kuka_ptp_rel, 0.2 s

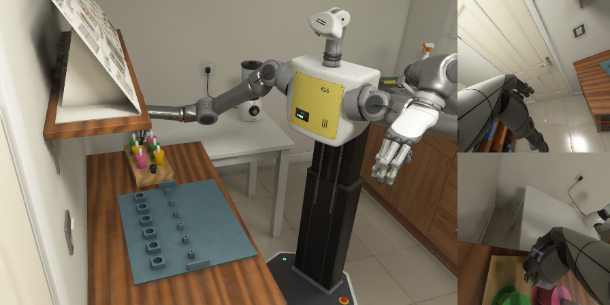R joints 19 47 25 55 8 -102 102, 403 -820 951, 18 15 -97, -76 -61 -24, 31, tips 15 26 134, 25 74 135, 6 73 135, -11 46 60. L joints 29 93 12 117 91 -93 36, 510 482 1426, 0 0 -100, -100 0 0, 104, tips 9 10 133, 25 -112 135, 7 -113 135, -11 -113 131. Torso joints 880. Base. Camera 1328 794 1901, -60 -63 -49, -73 68 2

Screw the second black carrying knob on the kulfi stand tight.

R: PTP_REL {A1 -5.87, A2 0.91, A3 -1.87, A4 7.37, A5 5.09, A6 5.61, A7 -16.07}
R: GRIP(35.9)
R: SET_thumb({thumb_x 0.0, thumb_y -2.7, thumb_z 0.3})
R: SET_index({index_x -0.3, index_y 1.4, index_z 0.0})
R: SET_middle({middle_x 0.0, middle_y 3.2, middle_z -0.4})
L: PTP_REL {A1 0.05, A2 0.01, A3 -0.06, A4 -0.05, A5 0.01, A6 0.01, A7 -0.03}
